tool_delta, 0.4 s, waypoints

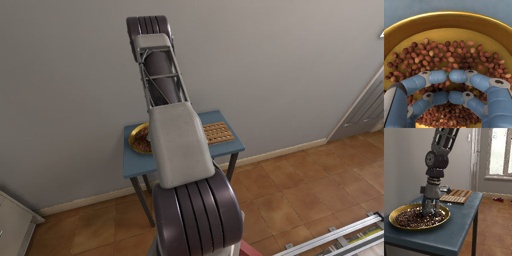R -203 701 681, -15 98 10, -55 0 -84, 2, tips 18 -9 130, 18 10 130, -18 8 130, -18 -7 130. Head -69 42. Camera 707, 0 66 75, 100 0 0

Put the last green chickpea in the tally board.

R500501503500500500504t500497500i500501500m500495499r500505500
